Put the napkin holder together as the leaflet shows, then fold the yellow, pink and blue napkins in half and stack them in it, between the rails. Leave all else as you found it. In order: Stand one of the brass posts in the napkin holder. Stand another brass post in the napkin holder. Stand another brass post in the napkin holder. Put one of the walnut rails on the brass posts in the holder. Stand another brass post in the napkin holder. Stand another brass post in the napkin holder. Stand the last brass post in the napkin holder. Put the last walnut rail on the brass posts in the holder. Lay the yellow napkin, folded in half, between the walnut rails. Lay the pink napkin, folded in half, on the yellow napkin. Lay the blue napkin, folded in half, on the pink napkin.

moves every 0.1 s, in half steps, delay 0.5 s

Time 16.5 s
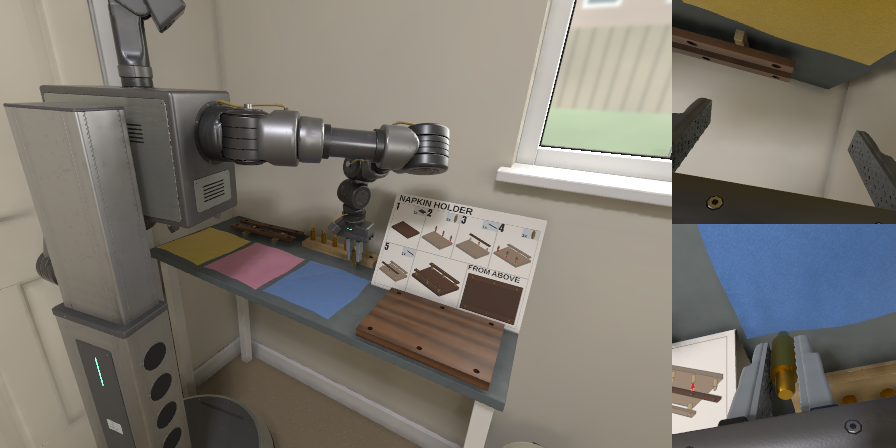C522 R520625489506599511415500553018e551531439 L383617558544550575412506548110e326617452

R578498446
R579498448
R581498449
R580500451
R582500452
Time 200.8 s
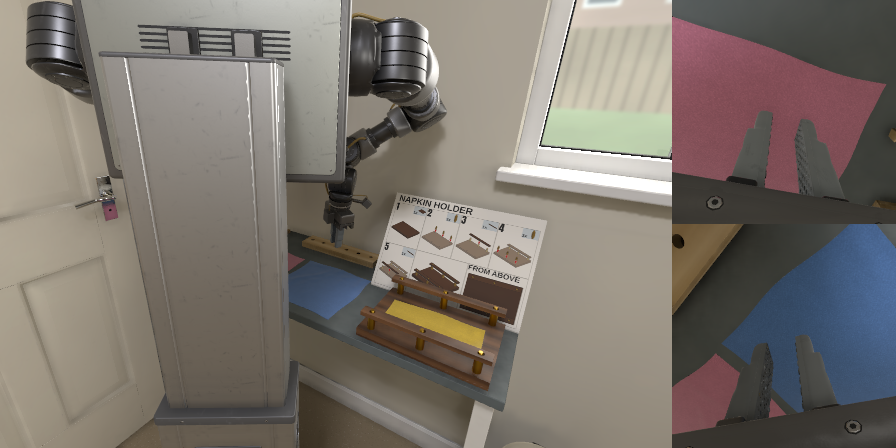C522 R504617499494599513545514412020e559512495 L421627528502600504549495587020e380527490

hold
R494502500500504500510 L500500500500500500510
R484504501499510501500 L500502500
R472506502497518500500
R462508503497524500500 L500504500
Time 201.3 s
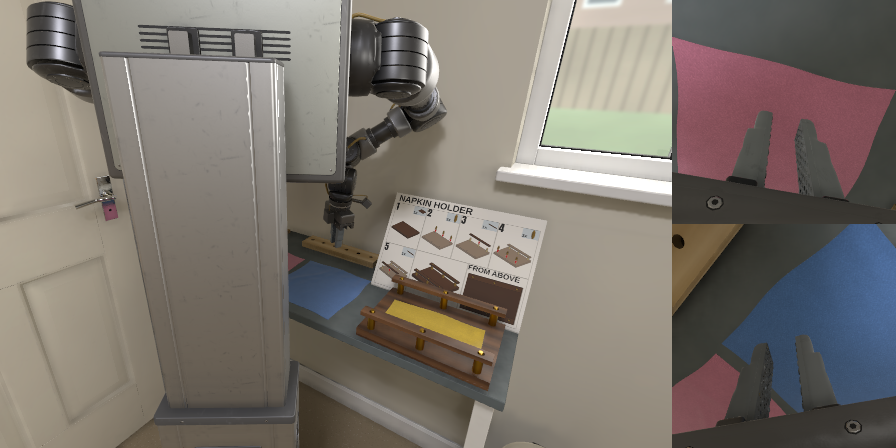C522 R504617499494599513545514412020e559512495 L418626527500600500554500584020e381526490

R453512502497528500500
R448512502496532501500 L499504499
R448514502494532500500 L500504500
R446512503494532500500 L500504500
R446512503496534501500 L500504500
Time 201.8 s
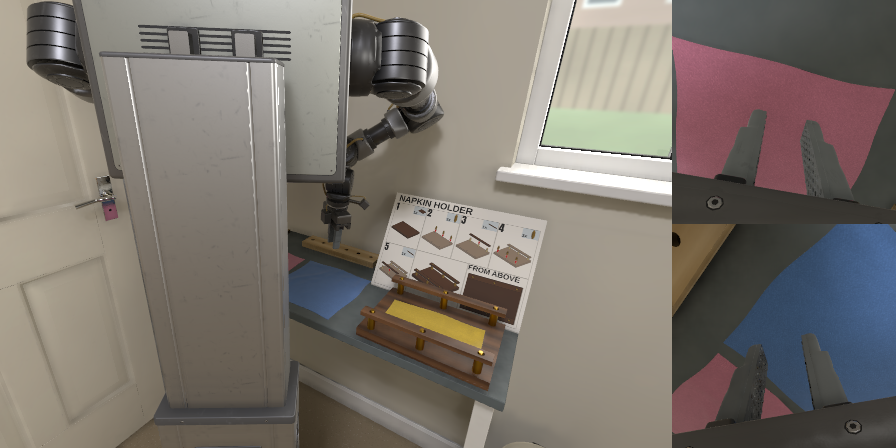C522 R501618500494599512539513409030e556514495 L418626527500600500554500584030e381526490

R446512503496534501500e440516503 L500504500
R446514503496534501500 L500504500
R445514502494532500500 L501504499
R446514501494532500500 L499506499
R446512503497534500500 L500506500
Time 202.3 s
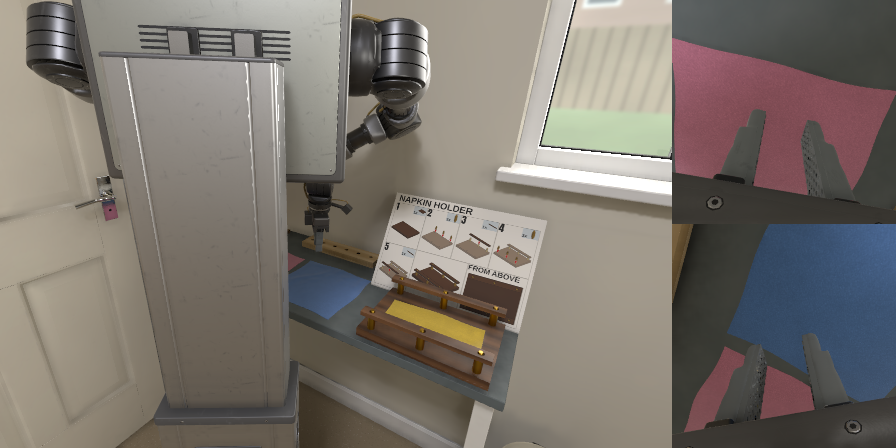C522 R489621501498600509514510401030e542519498 L418627527500600500554500584030e381526490

R448512502497534500500 L500506500
R446512503496534501500 L500506500
R449514503496532501500 L499506499
R450518502496532501500 L500508500
R456524502497530500500 L500514500
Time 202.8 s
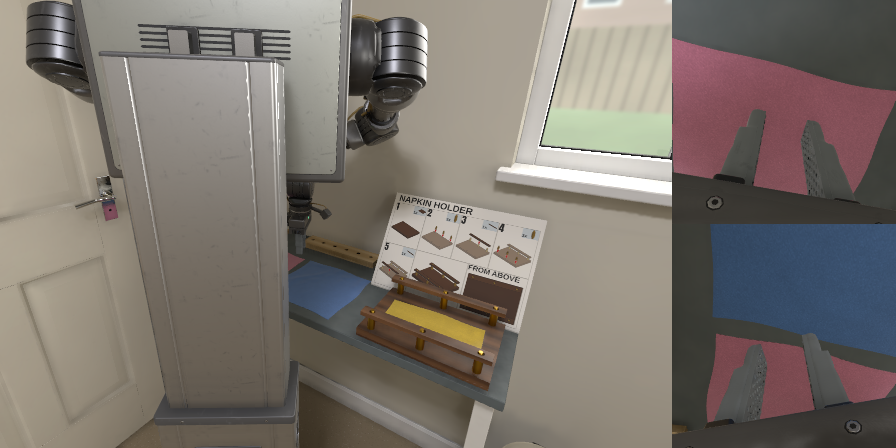C522 R475625501499600505484505401030e528524497 L418628527500600500554500584030e382527490

R460534501497526500500 L501522499
R474544502499514501500 L500538497
R486552499 L500548500
R496546501 L500546500
R500534500500500500500 L503534500
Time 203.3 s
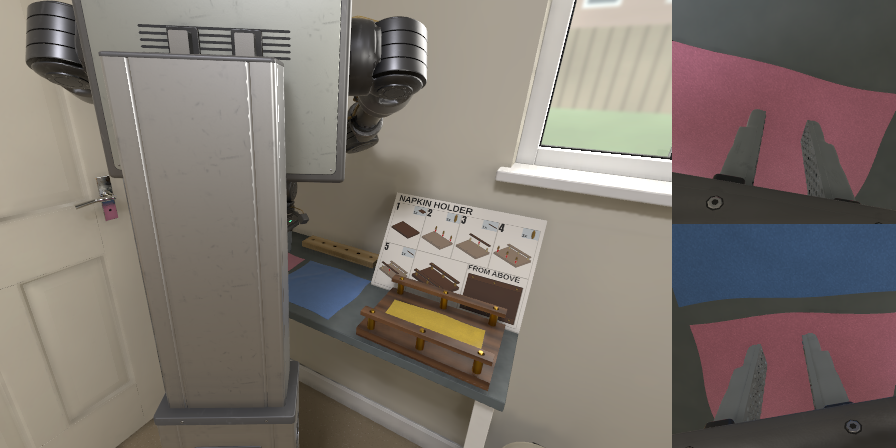C522 R462628502500600502456502410030e515530494 L418630527500600500554500584030e383528489

R501516501 L500516500
hold
hold
hold
L501500501
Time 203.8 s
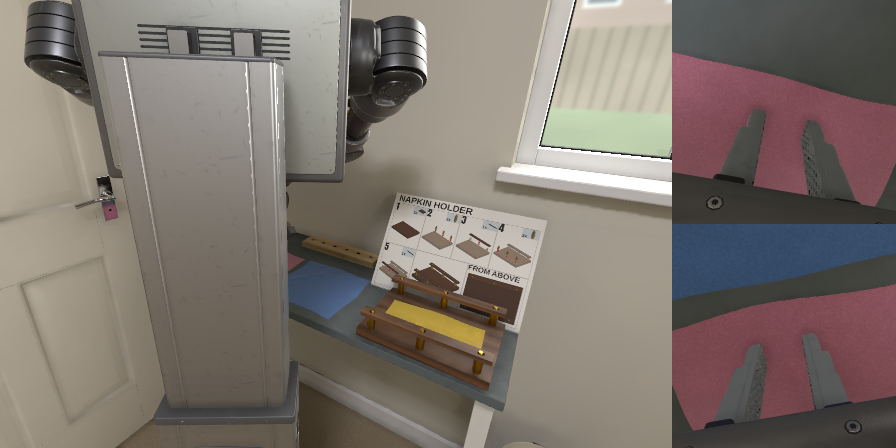C522 R456639502500600500446500416030e506537489 L418639527500600500554500584030e388534487

hold
hold
hold
R499500499
R499504499 L499504499
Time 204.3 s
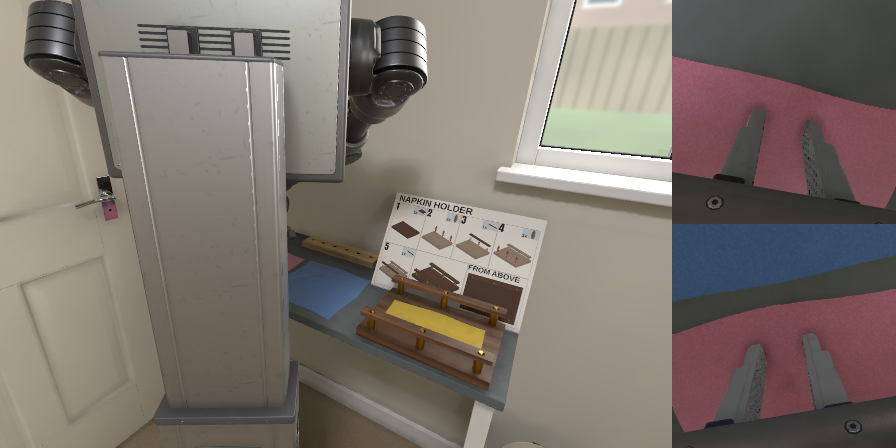C522 R456641502500600500446500416030e505538488 L418641527500600500554500584030e390535487

R499510499 L500508497
R500512500 L501512499
R500512500 L500510500
L500508500
hold
hold
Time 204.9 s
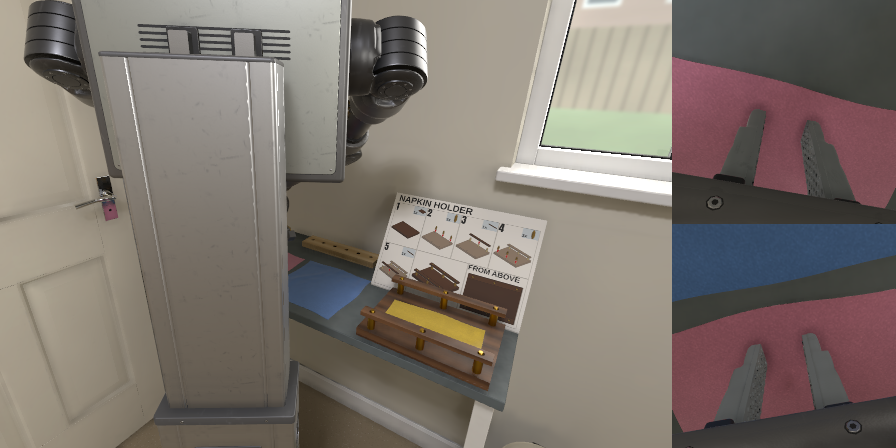C522 R456642502500600500446500416030e505538488 L418642527500600500554500584030e390535487

hold
hold
hold
R501500499
hold
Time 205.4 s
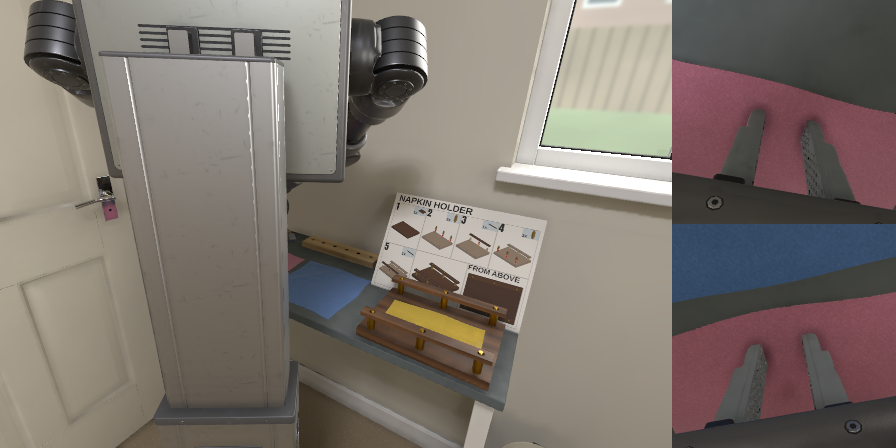C522 R456644502500600500446500416030e504540487 L418644527500600500554500584030e392537486

hold
hold
hold
R500502500 L499502499
R500504500 L499504499
R501506499 L500506500
R500506500 L500506500
R500508500
R500506500500500500493 L500506500500498500493
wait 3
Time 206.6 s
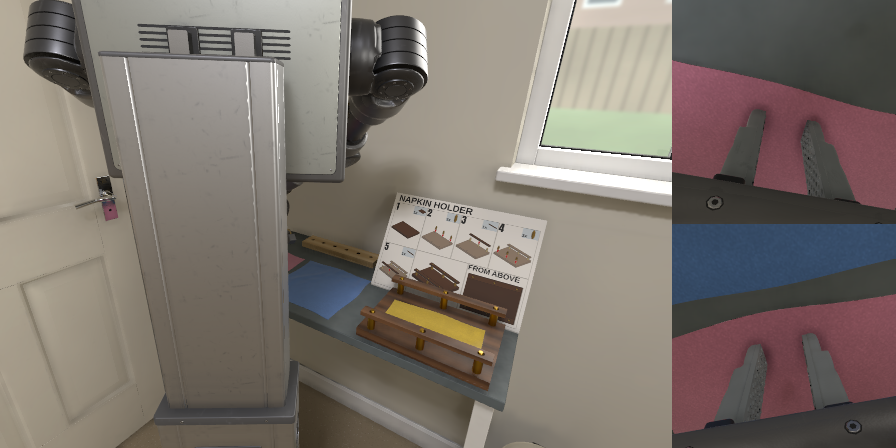C522 R456644502500600500446500416030e504540487 L418644527500600500554500584030e392537486

hold
hold
R500504500
hold
R501506501500500500495 L500506500499500499494
hold
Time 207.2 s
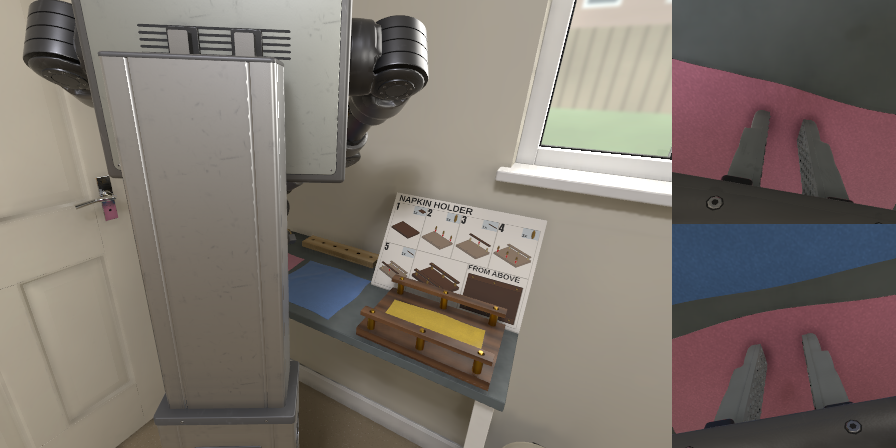C522 R456644502500600500446500416030e504540487 L418644527500600500554500584024e392537486

L500504500
hold
L500506500
hold
R501504501501500499494 L500506500500500500495
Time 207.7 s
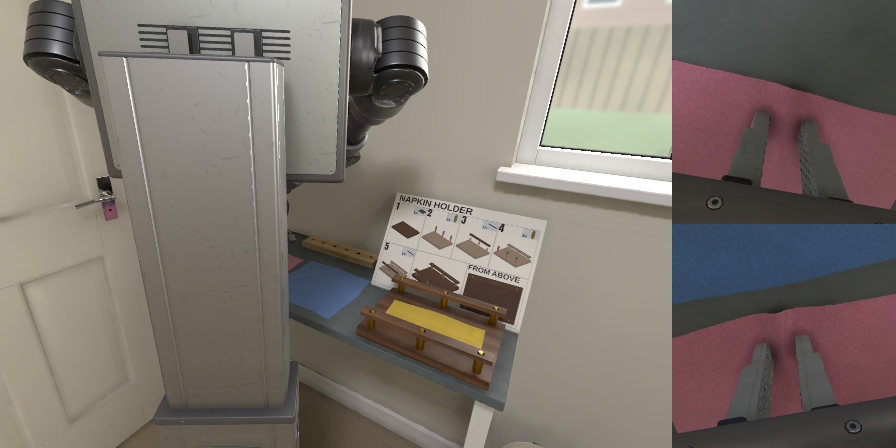C522 R456644502500600500446500416019e504540487 L418644527500600500554500584024e392537486

hold
R501506501
hold
R501506501500500500493 L500506500500500500493
R501506501500500500493 L500506500500500500493
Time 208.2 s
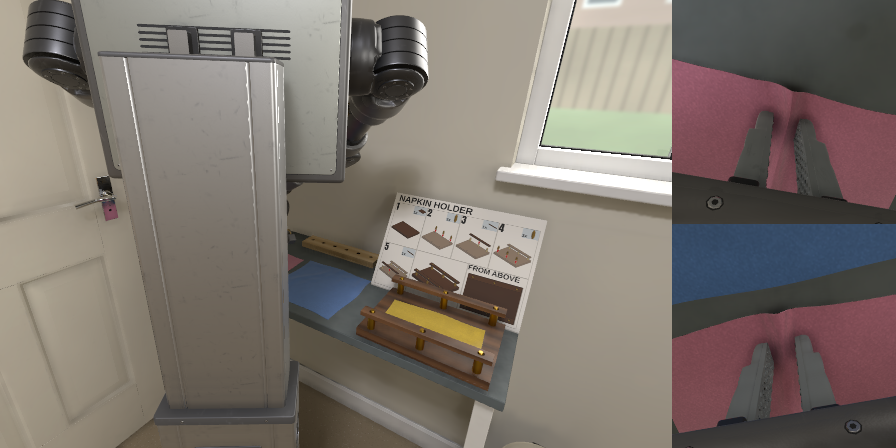C522 R456644502500600500446500416019e504540487 L418644527500600500554500584014e392537486

R503506503500500500495 L500506500500500500495
hold
hold
hold
hold
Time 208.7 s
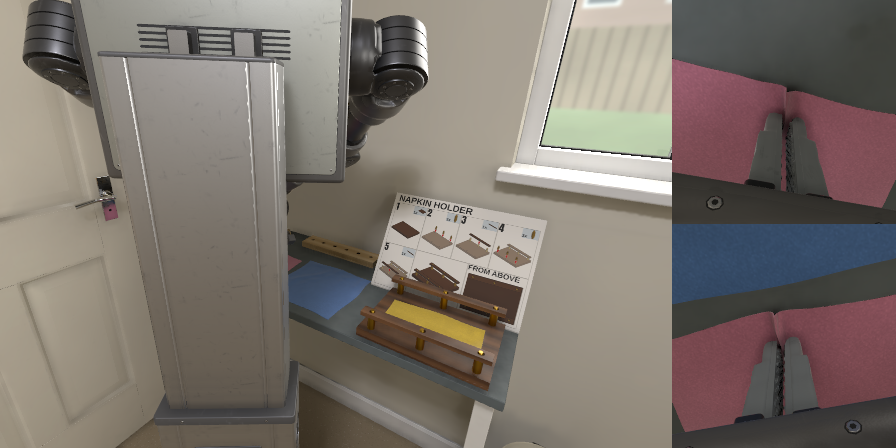C522 R456644502500600500446500416004e503540487 L418644527500600500554500584005e392537486

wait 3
R503500503 L500502500
R503496503 L500496500
R503490503 L501490501
R501484501 L501484501
R500482500 L500482500
R500482500 L500482500500502500500
R500482500 L500482500
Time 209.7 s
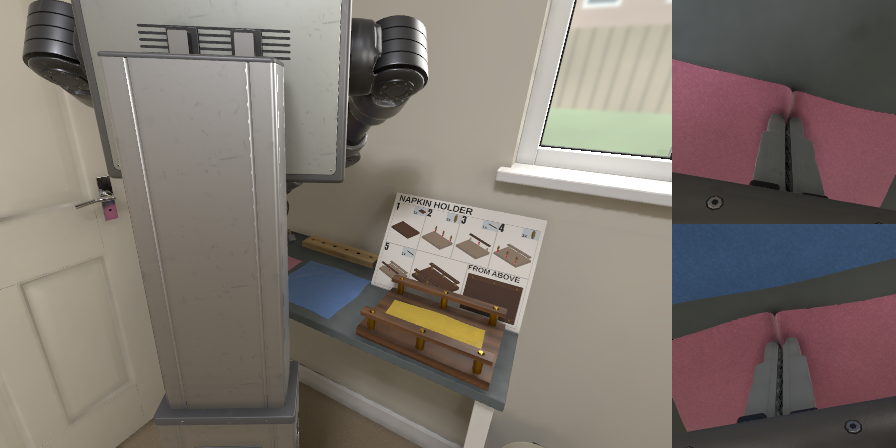C522 R456644502500600500446500416002e504540487 L418644527500600500554500584002e392537486

R500484503499500499500 L500484500
R501486501 L500486500
R500490500 L500490500
R500494500 L500494500
hold
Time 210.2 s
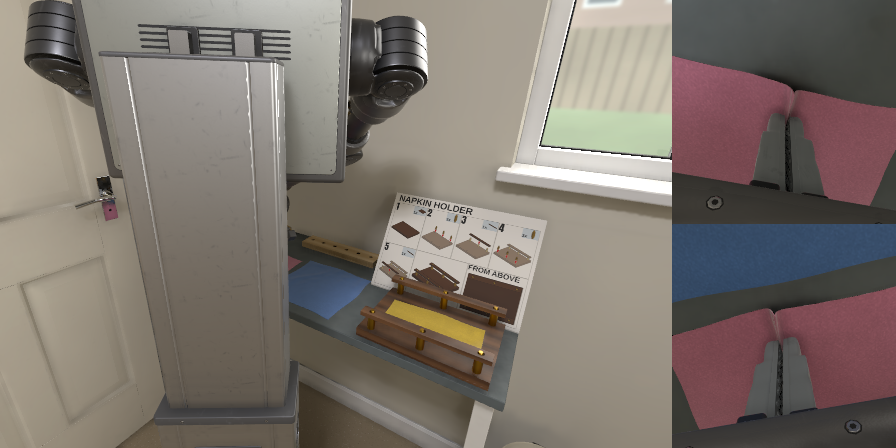C522 R456640502500600500446500416002e506538489 L418640527500600500554500584002e389534487

hold
hold
R500494500 L500494500
R500486497 L501484499
R500474500 L500472500
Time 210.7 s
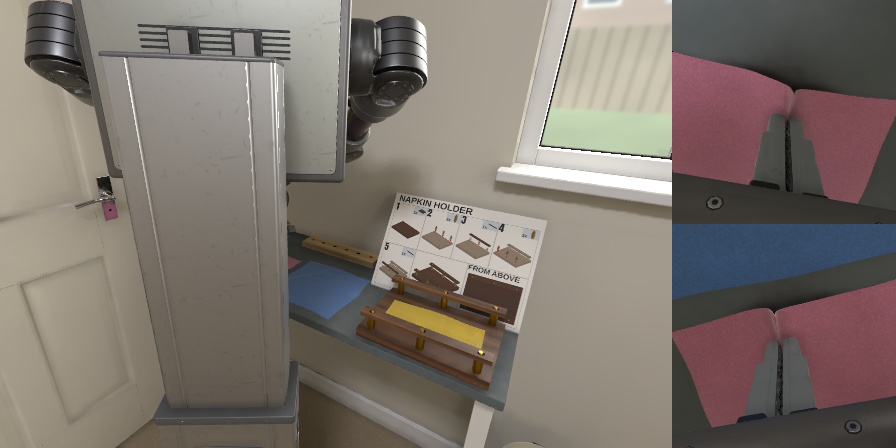C522 R456637503501600500446500416002e506536489 L418637527500600500554500584002e387533488

R500464500 L500466500
R500456500 L500458500
R500454497500500500500 L501454499
R499452499 L500450500
R500450500 L499450499499500501500
R499452499e509466516 L501450499
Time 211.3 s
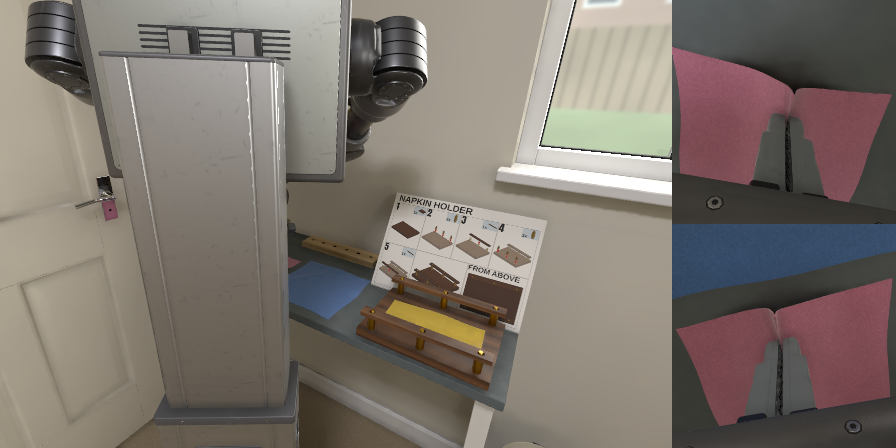C522 R456635503501600500446500416002e507535490 L418635527500600500554500584002e385531488

R500450500500500500500e506458519 L501452499
R501452499e505450520 L503452500
R504452499e505446520 L508452500
R510452499e508442520 L514452501
R516454499e513446518 L516454499
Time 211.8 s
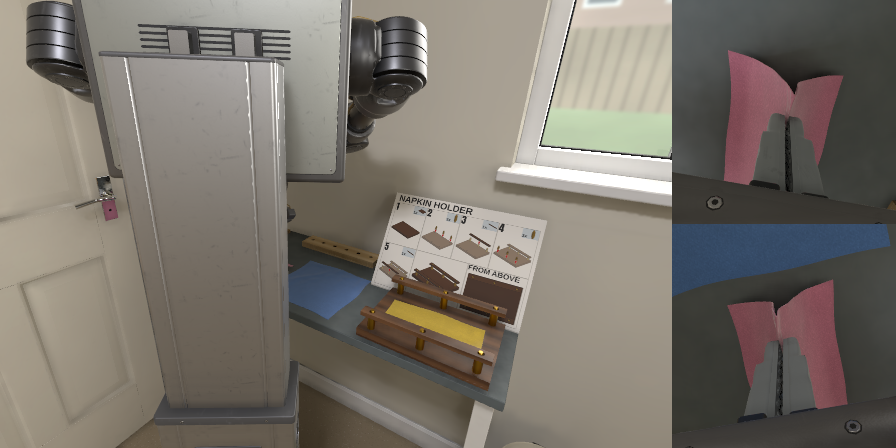C522 R456622503500600500446500416002e511528495 L418622527500600500554500584002e379524491

R521456499e518446516 L518454499e505464512
R521454499e521452514 L521454499e511456515
R521454499e521458511 L521454499e514450515
R518456499e519456509 L521456499e515452513
R518460499e517450509 L520458501e512450510
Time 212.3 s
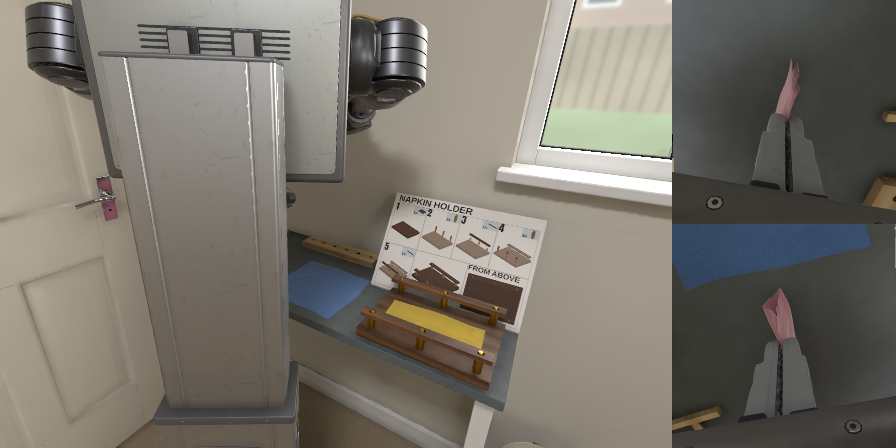C522 R457611503500600500446500416002e512517499 L420611527500600500554500584002e377518492

R516464499e514456506 L516464499e512456510
R513472499 L511472500e507466505
R508480500 L508480500
R506490500
L503496500
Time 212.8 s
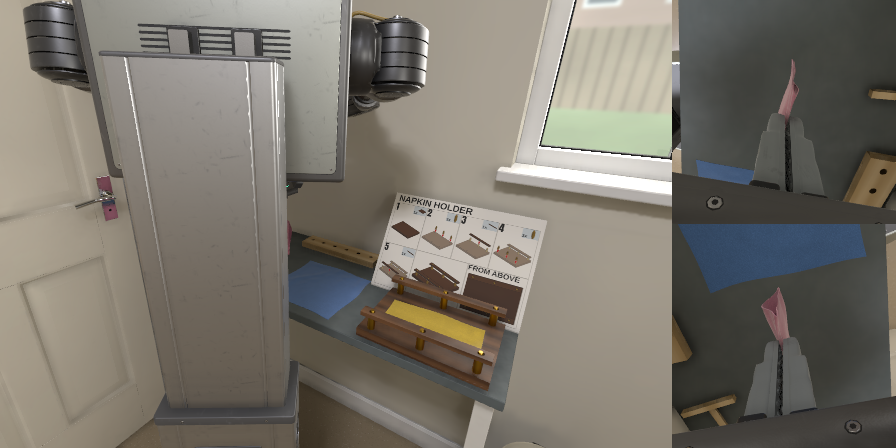C522 R462599503500600500446500416002e516505502 L425599527500600500554500584002e379507495

R500500500
hold
hold
hold
hold
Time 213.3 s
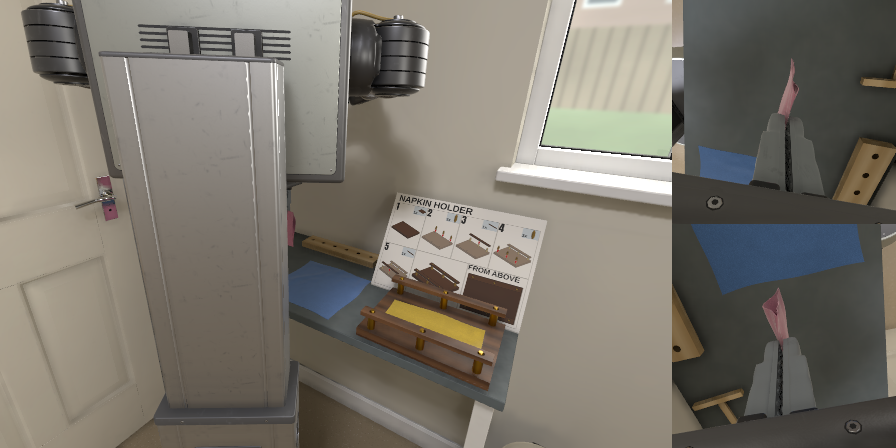C522 R465593503500600500446500416002e519498503 L427593527500600500554500584002e381500497

hold
R503500497500496500500 L500500494500496500500
R507500496500492500500 L501500486500490500500
R513500496500486500500 L502500476500484500500e492496500
R519500497500480500500 L504500466500480500500e487488498
R523500495500476500500 L506498459500476500500e489492500
R524498494500474500500 L508498455500474500500e487500498
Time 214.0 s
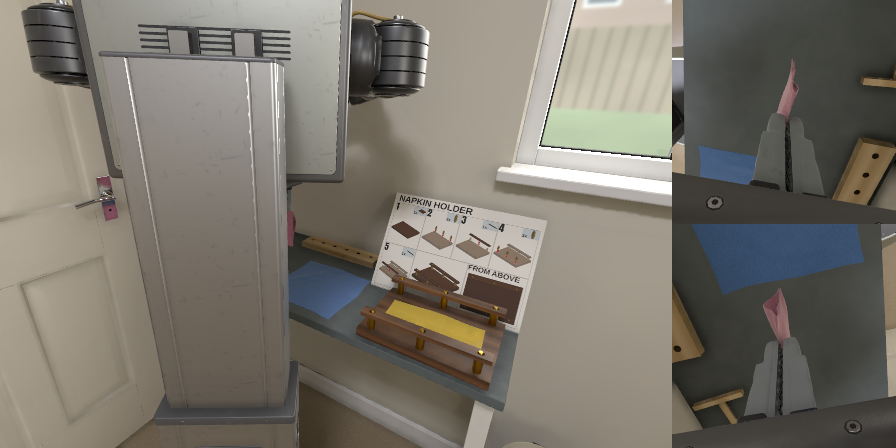C522 R465593503500600500446500416002e519498503 L428593527500600500554500584002e381500497

R524500494500472500500 L508500455500472500500e486498497
R523498495500470500500 L509500454500472500500e493494498
R523500495500472500500 L509500451500472500500e497494500
R520500495500472500500 L511500452500472500500e500500500
R520500495500472500500 L512500454500472500500e500500500
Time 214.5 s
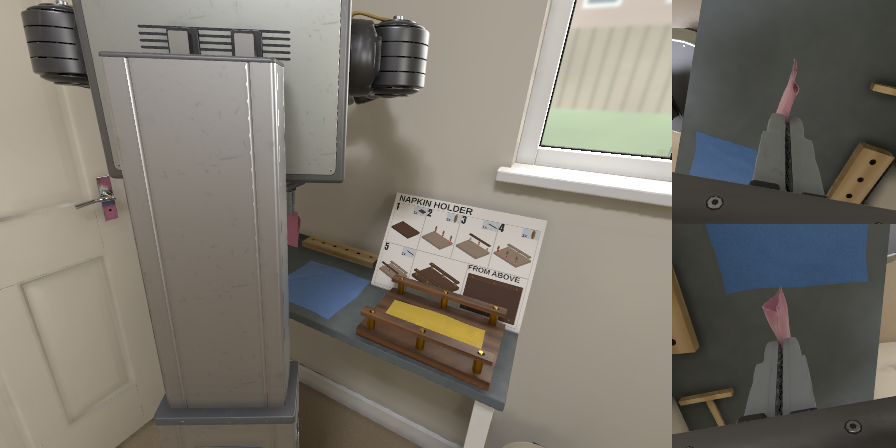C522 R469593502500600500460500409002e522497504 L428593520500600500540500592002e379499497

R517500495500472500500 L513498455499474499500e504490502
R516500496500474500500 L512500457499476499500e511492503
R513500496500478500500 L510500461500476500500
R510500496500484500500 L510500469499482501500
R507498499500488500500 L506498480499488501500
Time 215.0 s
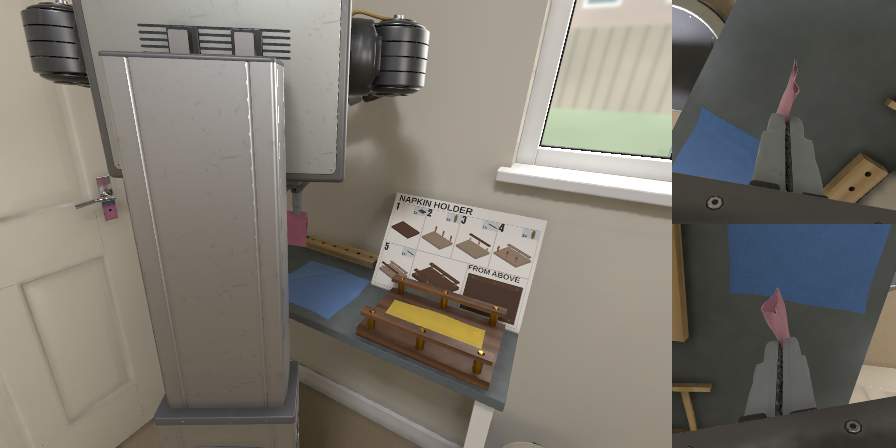C522 R475593500500600500486500401002e528495504 L431593507500600501514499599002e377499496

L503500489
L500502494500498500500
hold
hold
hold
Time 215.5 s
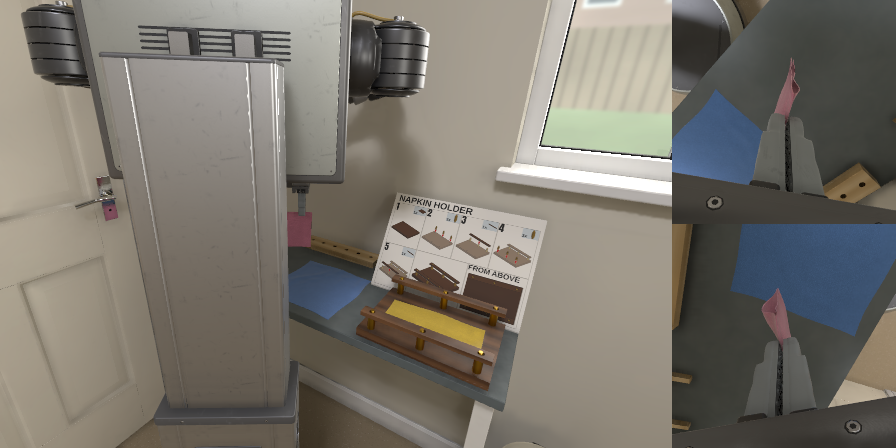C522 R478593499500600500502500400002e530495504 L434593498500600500497500600002e379498497

hold
hold
hold
hold
B500500497
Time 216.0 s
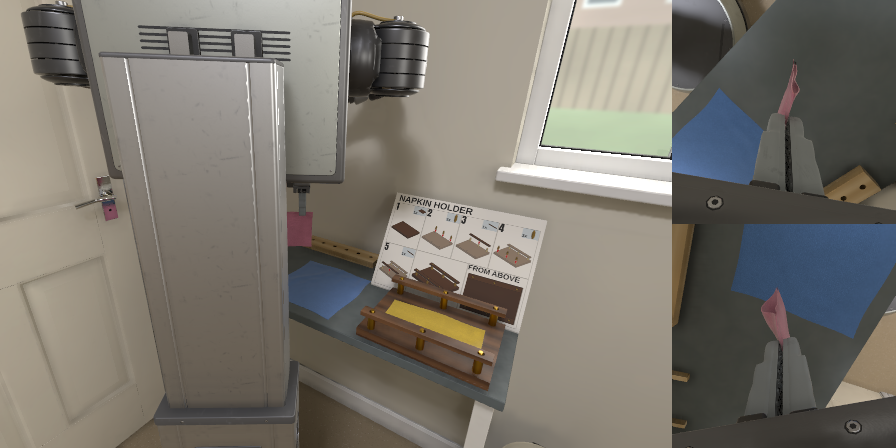C522 R478593500500600500504500400002e531494504 L434593497500600500496500600002e379499497

B500500490
B500500481
B500500471
R504500499 L504498501 B500500463
B500500454
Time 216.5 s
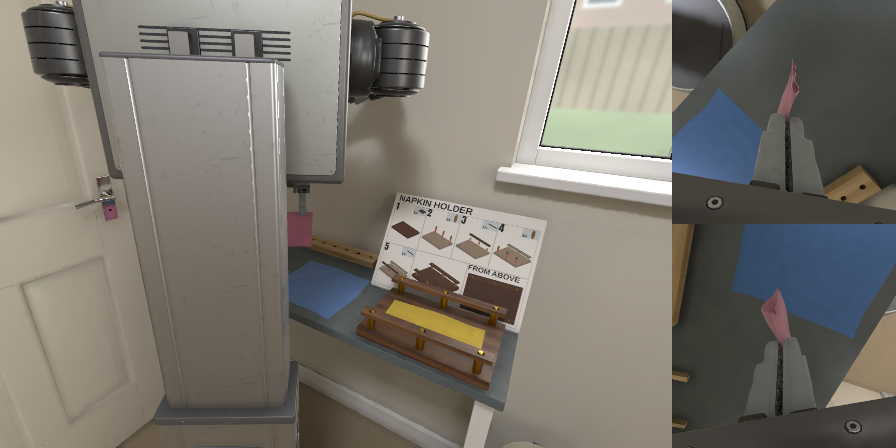C522 R478593500500600500504500400002e531494504 L434593497500600500496500600002e379499497

B500500447
R501500498 L501500498 B500500440
R501500498 L501500498 B500500434
B500500428
B500500424
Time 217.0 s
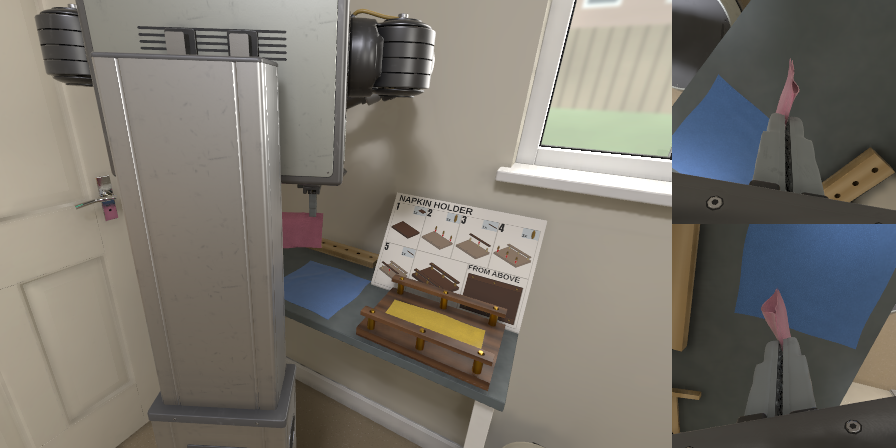C522 R488593497500600500495500400002e539494498 L444593500500600500505500600002e387499502

B500500420
R501500498 L501500498 B500500415
B500500415
B500500413
B500500412
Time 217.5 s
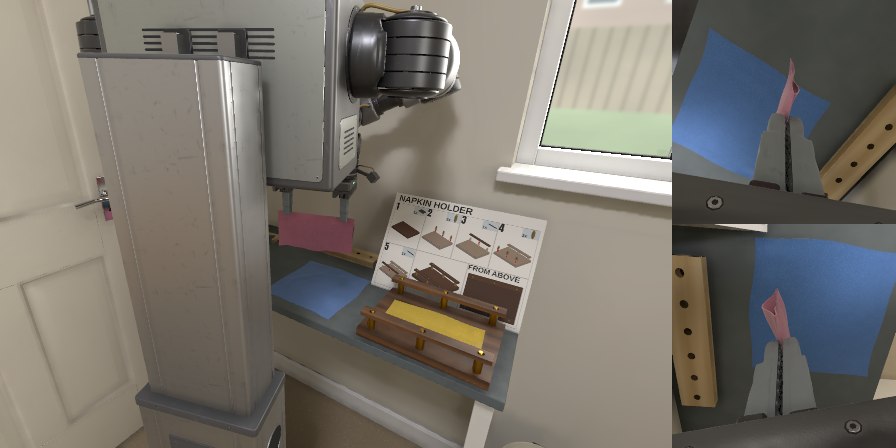C522 R512593488500600500473500404002e561494478 L470593501500600500527500596002e414499516

B500500412
B500500415
B500500416
B500500421
B500500426
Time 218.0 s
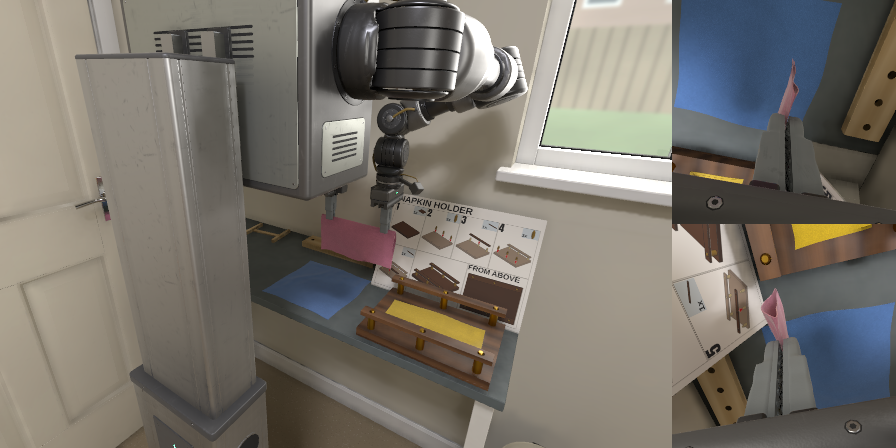C522 R540593468500600500445500416002e583494445 L503593493500600500555500584002e454499524

B500500431
B500500436
B500500443
B500500449
R499498502 B500500457
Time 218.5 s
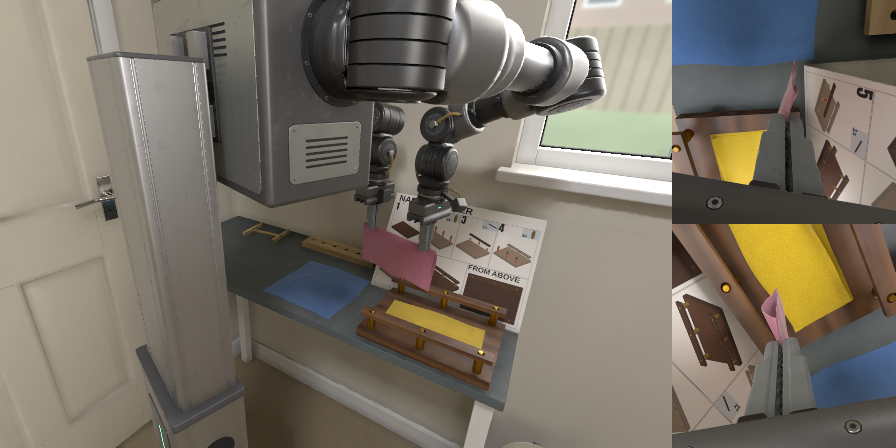C522 R560593441500600500423500436002e594494405 L532593476500600500577500564002e494499520

B500500467
L497500503 B500500475
R499500503 B500500484
hold
R499500503 L499500503
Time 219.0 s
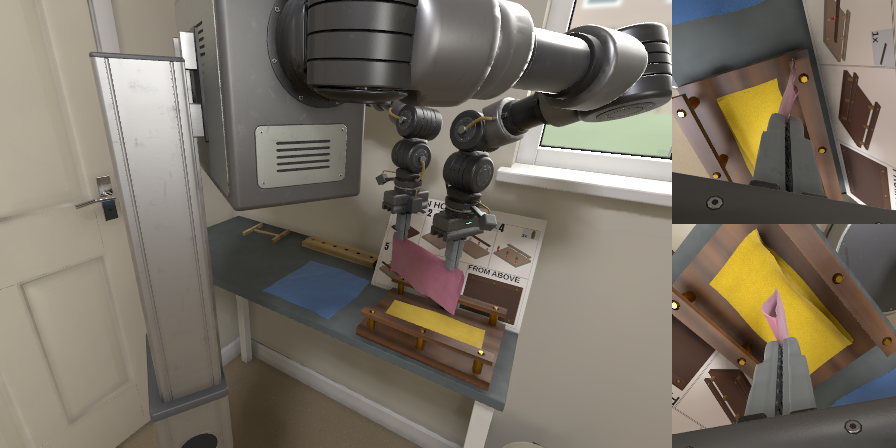C522 R569593418500600500411500455002e594494372 L549593458500600500589500545002e526499507

hold
hold
hold
hold
R505500502500496500500 L500500500500496500500
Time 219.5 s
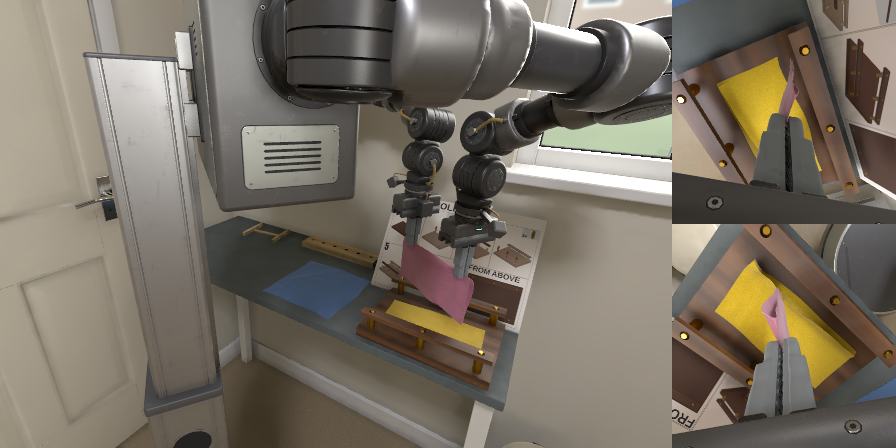C522 R570593413500600500409500460002e593494365 L552593453500600500591500541002e532499504

R511500506500492500500 L500500500500492500500
R520500512500486500500 L500500500500486500500
R527500515500480500500 L499500498500480500500
R532500517500474500500 L499500498500474500500
R535502519500472500500 L499500498500472500500e503492497
R536502522500470500500 L499500496500472500500e506480493
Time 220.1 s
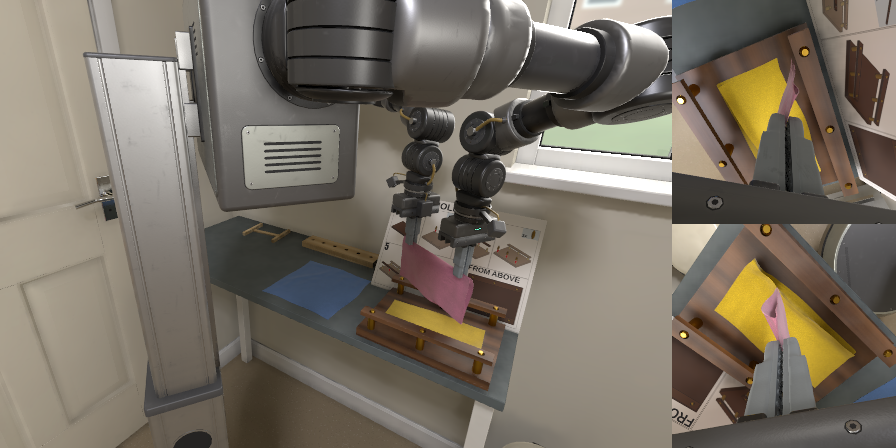C522 R571593413500600500409500458002e593494366 L552593454500600500591500542002e531499504

R536500522500472500500 L500500496500472500500
R535500525502470499500 L502500493500470500500
R535502525501470497500 L502502495500470500500
R534500528499470498500 L503502492500470500500
R532500526500472500500 L503502492500472500500
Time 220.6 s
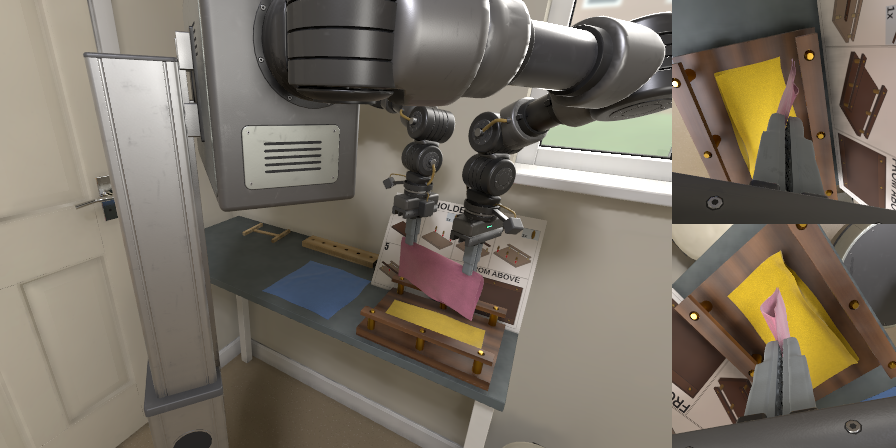C522 R577593417500600500418500443002e593493367 L552593453500600500582500558002e531499504

R526504524500476500500 L504506494500476500500
R523510521500480500500 L504510499500480500500
R517518515 L505518502500488500500
R511524511 L504522505
R505526507 L503526507
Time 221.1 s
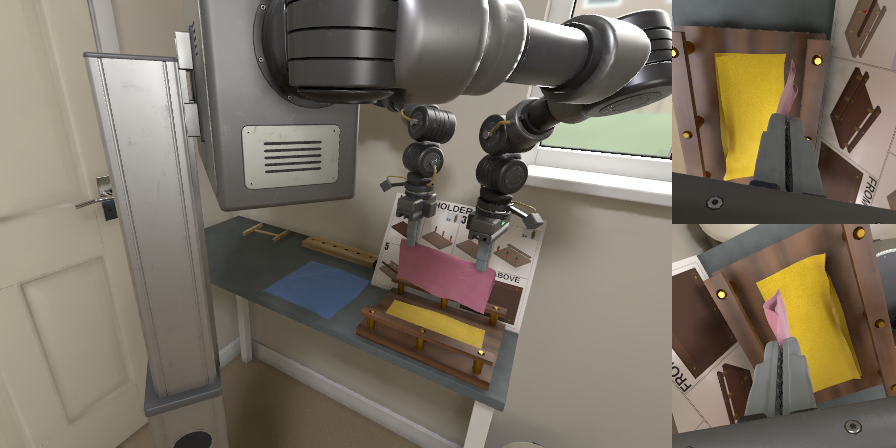C522 R586594423500600500436500424002e591492372 L552594452500600500565500576002e532499503

R503526507 L505524507
R502522506 L504524505e499510498
R502522506 L501522504
R501520504502498499500 L501522504
R503520503 L503518503
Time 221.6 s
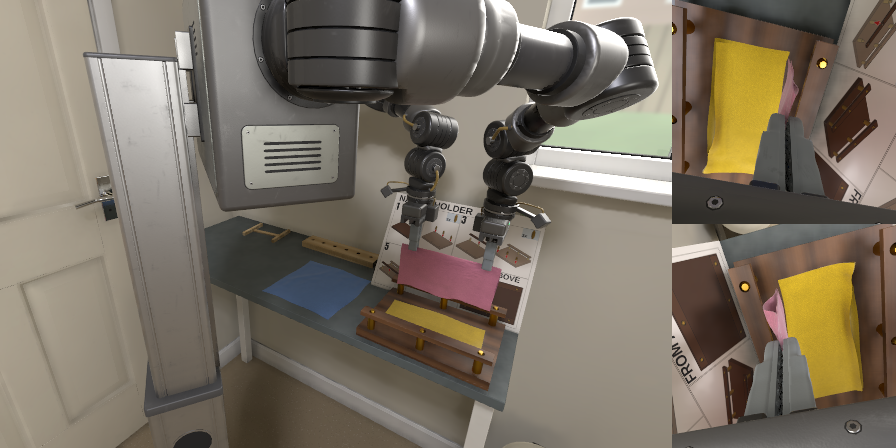C522 R591597428500600500447500415002e589494377 L554597452500600500553500585002e532502502

R503514501 L503514503
R501510502 L501508502
L498504501
hold
L500500500
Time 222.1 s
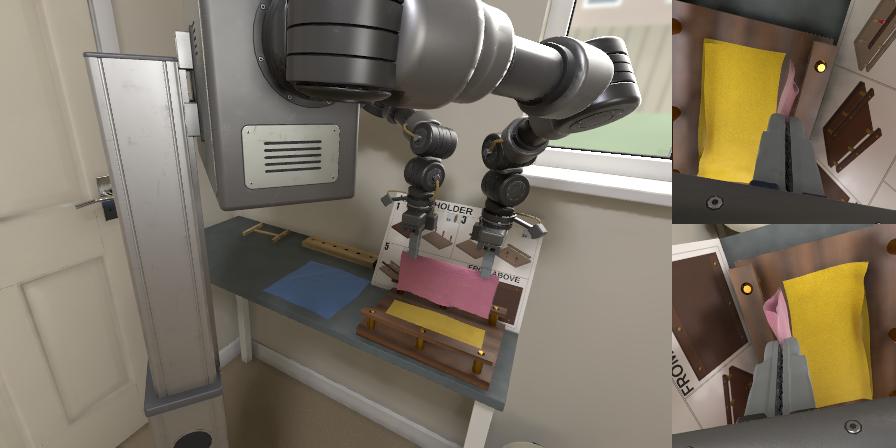C522 R592603430500600500447500415002e587499379 L554603453500600500553500585002e532506501

R500500500
hold
hold
hold
hold
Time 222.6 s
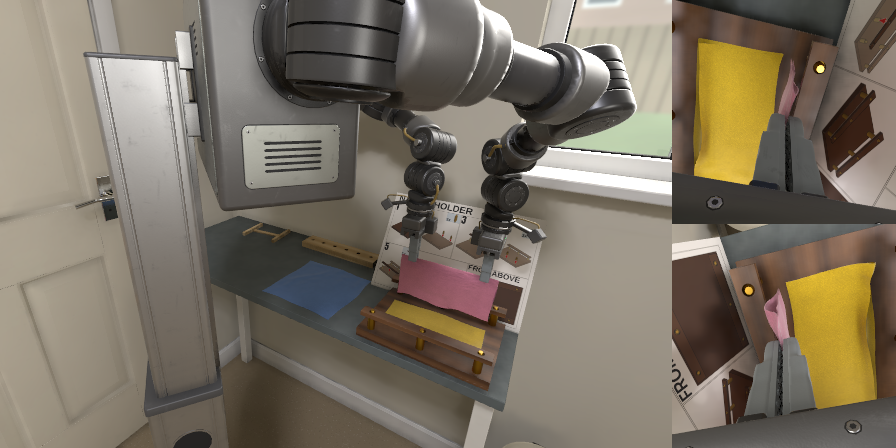C522 R593605430500600501447501415002e587501379 L555605454500600500553500585002e532507501

hold
R500502500 L500504500
R500506500498500501500 L500508500
R501514502 L501514502
R501518502 L501516502
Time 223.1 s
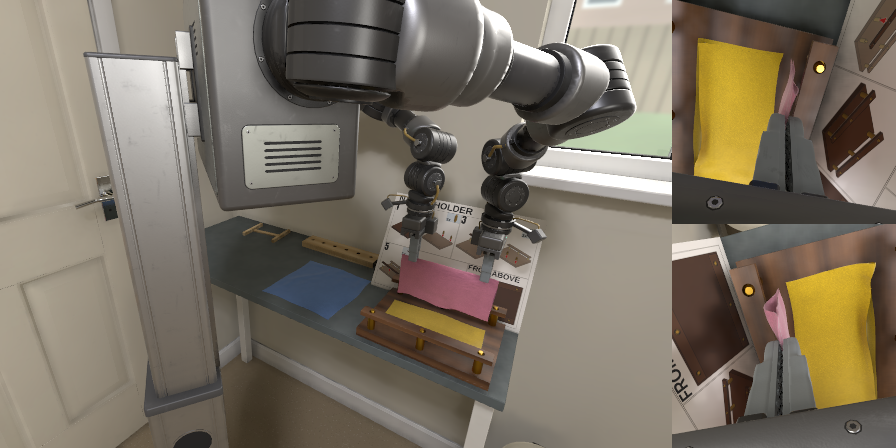C522 R593605430500600501447501415002e587501379 L555605454500600500553500585002e532507501

R501522502 L501520502499498498500
R499522498 L499522498
R497520493501500497500e500508500 L495522493503500497500
R493516488505500496500 L492518486506500498500
R489514483505500496500 L491514482506500498500
R488512481506500498500 L488512481506500498500
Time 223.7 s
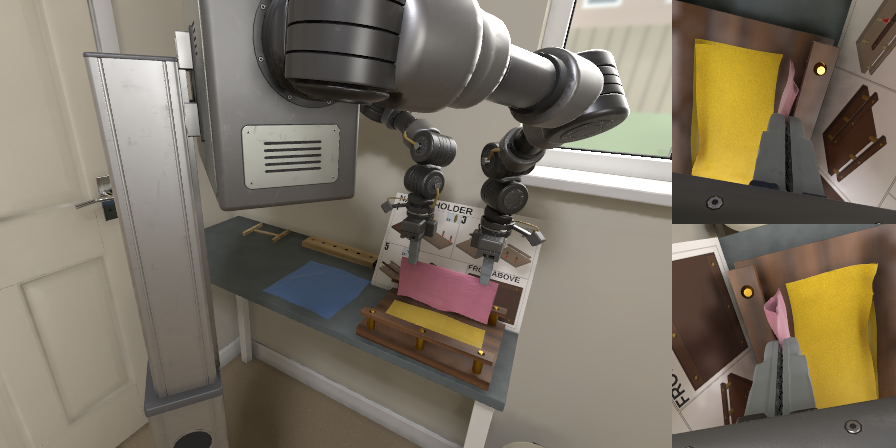C522 R593608430500600500447500415002e586503381 L555608454500600500553500585002e531509501

R488512481504500499500 L489512483503500497500
R489512483504500499500 L486512482503500497500
R487514483504500499500 L489514483
R487514483504500499500 L489514483504500499500
R488514481 L489514483
